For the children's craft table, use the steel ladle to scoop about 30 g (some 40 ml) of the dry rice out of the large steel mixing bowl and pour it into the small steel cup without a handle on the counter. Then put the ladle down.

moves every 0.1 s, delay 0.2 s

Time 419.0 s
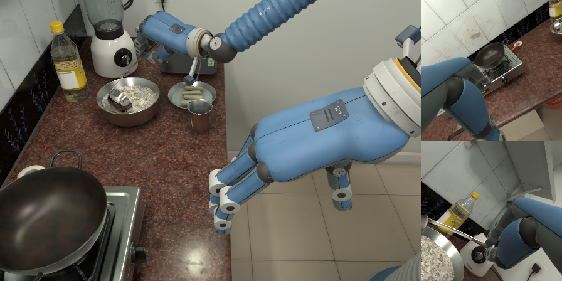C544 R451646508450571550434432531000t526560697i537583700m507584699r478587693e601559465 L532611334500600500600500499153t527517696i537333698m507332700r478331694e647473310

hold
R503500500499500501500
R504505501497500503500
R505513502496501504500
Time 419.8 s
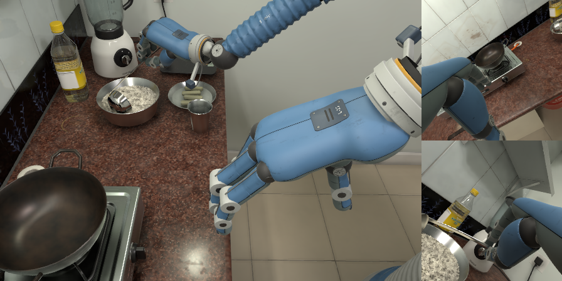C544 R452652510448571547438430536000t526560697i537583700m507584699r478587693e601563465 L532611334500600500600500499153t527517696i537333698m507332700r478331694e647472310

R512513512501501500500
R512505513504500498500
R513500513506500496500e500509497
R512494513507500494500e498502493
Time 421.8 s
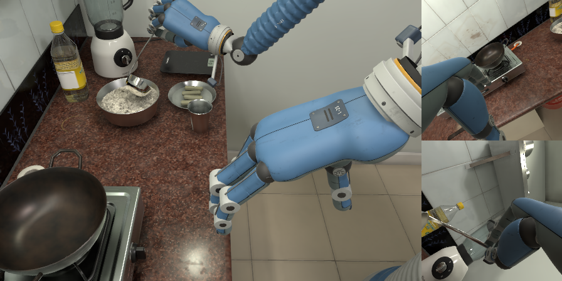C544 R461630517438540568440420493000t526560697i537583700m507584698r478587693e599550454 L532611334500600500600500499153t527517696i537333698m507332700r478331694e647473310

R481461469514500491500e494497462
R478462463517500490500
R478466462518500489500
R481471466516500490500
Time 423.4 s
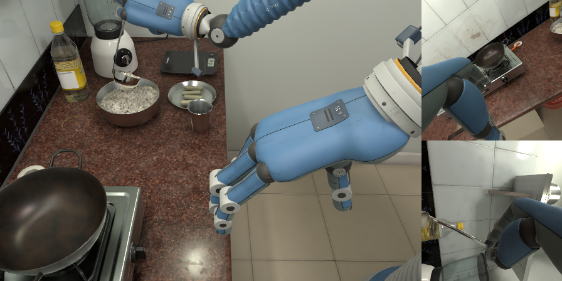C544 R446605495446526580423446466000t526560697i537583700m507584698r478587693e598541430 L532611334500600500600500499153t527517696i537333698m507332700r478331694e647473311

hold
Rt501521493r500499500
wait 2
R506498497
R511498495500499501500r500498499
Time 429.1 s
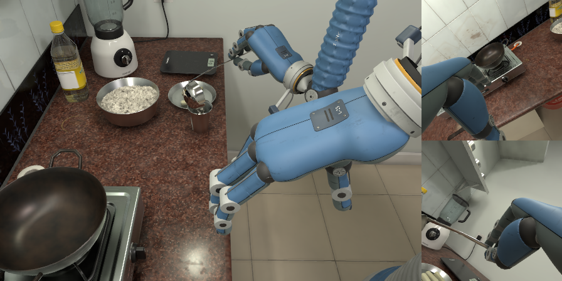C544 R526641492453555569469416545000t526559697i537582700m507584698r478587692e602531445 L532611334500600500600500499153t527517696i537333698m507332700r478331694e647473311

R510522505487502510500e511541575
R509524505487501511500e516549576
R508523503487500511500e520551569
R507523502488499511500e522553560
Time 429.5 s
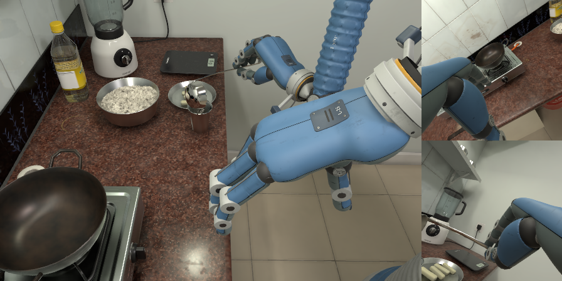C544 R530650493449560562481422559000t526559697i537582700m507584698r478587692e603541464 L532611334500600500600500499153t527517696i537333698m507332700r478331694e647473311

R507521501488499511500e524554553
R505519500489499511500e523549542
R504515501491499510500e520542531
R503510500493498507500e516531522
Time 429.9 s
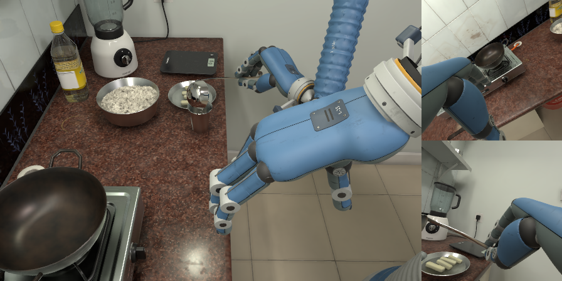C544 R531659494444562555491429570000t526559697i537582700m507584698r478587692e611560487 L532611334500600500600500499153t527517696i537333698m507332700r478331694e647473310

R502504499496498505500e511519514
Re505509506
R501500498
R501498499499499501500
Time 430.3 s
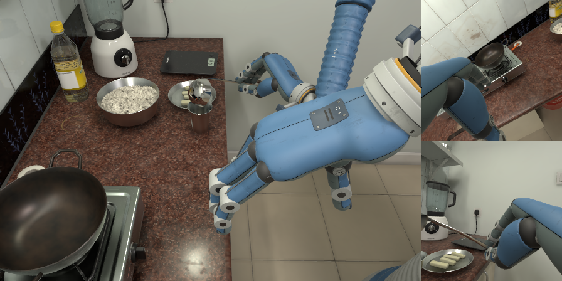C544 R532665494437561549498436577000t526559697i537582700m507584698r478586692e617571497 L532611334500600500600500499153t527517696i537333698m507332700r478331694e647473310

hold
hold
hold
hold
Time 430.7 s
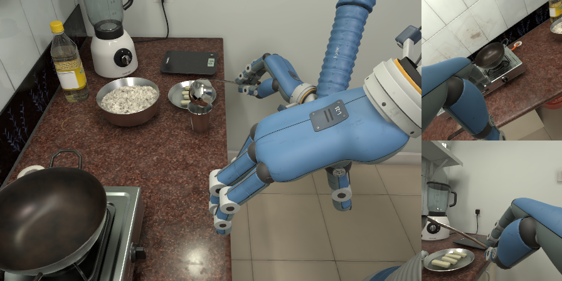C544 R532665494436561547498437578000t526559697i537582700m507584698r478586692e618572498 L532612334500600500600500499153t527517696i537333698m507332700r478331694e647473310

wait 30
Rt502522492m501493497
hold
hold
hold
hold
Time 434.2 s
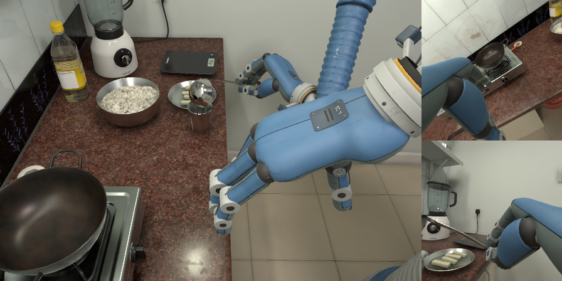C544 R532665494436561547498437578000t526559697i537582700m507584698r478587692e618572498 L532611334500600500600500499153t527517696i537333698m507332700r478331694e647473310

hold
hold
hold
hold
hold
hold
hold
hold
hold
hold
hold
hold
hold
hold
hold
hold
hold
hold
hold
hold
hold
hold
hold
hold
hold
hold
hold
hold
hold
Rt503522493r501497499
hold
hold
hold
hold
hold
hold
hold
hold
hold
hold
hold
hold
hold
hold
hold
hold
hold
hold
hold
hold
hold
hold
hold
hold
hold
hold
hold
hold
hold
hold
hold
hold
hold
hold
hold
hold
hold
hold
hold
hold
hold
hold
hold
hold
hold
hold
hold
hold
hold
Rt504523492m500494497r500498499
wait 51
Rt503523492r500499500
hold
hold
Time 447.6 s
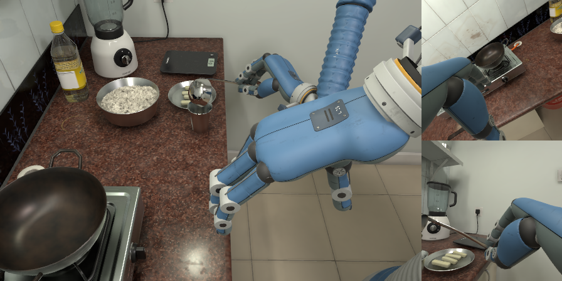C544 R532665494436561547498437578000t526559697i537582700m507584698r478586692e618572498 L532611334500600500600500499153t527517696i537333698m507332700r478331694e647473310

hold
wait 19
R500493500501500499500
R497486501502499498500
R493474503504498495500
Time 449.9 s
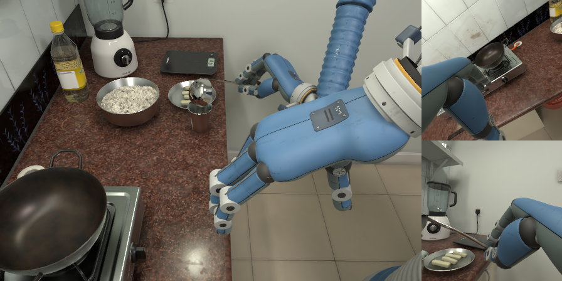C544 R532665494436561547498437578000t526559697i537582700m507584698r478586693e618572498 L532611334500600500600500499153t527517696i537333698m507332700r478331694e647473310

R489464504506496492500
R481453506508495489500e505463506
R474449508509494487500e504458502
R463453510509493488500e499453492
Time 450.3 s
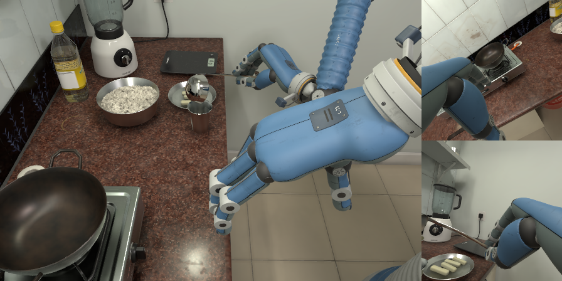C544 R529656496440563549489433573000t526559697i537582700m507584698r478586693e619565499 L532612334500600500600500499153t527517696i537333698m507332700r478331694e647473310

R454461512508492490500e495458485
R447470513506491492500e494472485
R444475514505491493500e495486489
R443481514504491495500e493496489
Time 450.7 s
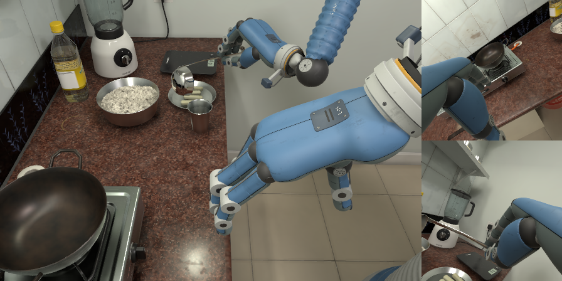C544 R514641500446567551471428563000t526559697i537582700m507584698r478586693e620547498 L532612334500600500600500499153t527517696i537333698m507332700r478331694e647473310

R442485514503491496500e487498481
R442489513503491497500e483499474
R441490512502491497500e482506474
R441492511502491497500e482517477
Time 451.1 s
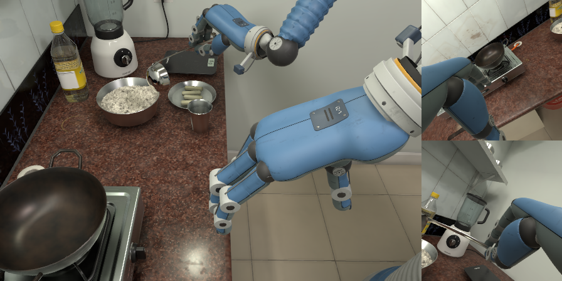C544 R492636506447569549457428555000t526559697i537582700m507584698r478586693e618542493 L532611334500600500600500499153t527517696i537333698m507332700r478331694e647473311

R442495512502491497500e479522472
R444501510502491498500e475531466
R448507507503492499500
R464518502502494500500
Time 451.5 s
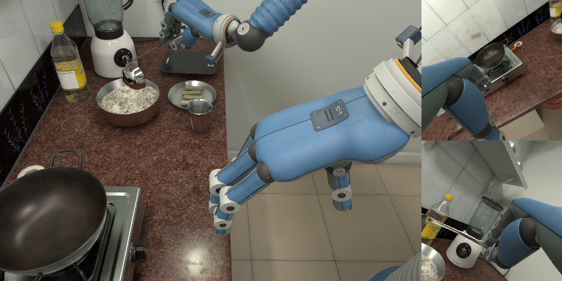C544 R471635511447572546448430549000t526559697i537582700m507584698r478586693e612543484 L532611334500600500600500499153t527517696i537333698m507332700r478331694e647473311

R481528499e481548469
R494534497501498503500i499488495m501494498r500497499
R499533495
R503530497
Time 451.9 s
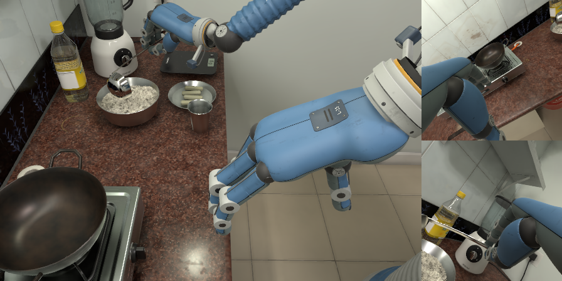C544 R455643514447573543441432544000t526559697i537582700m507584698r478586693e605554474 L532612334500600500600500499153t527517696i537333698m507332700r478331694e647473311

R505527501
R507523505500500501500
R509519507
R511512511501500500500e499520493
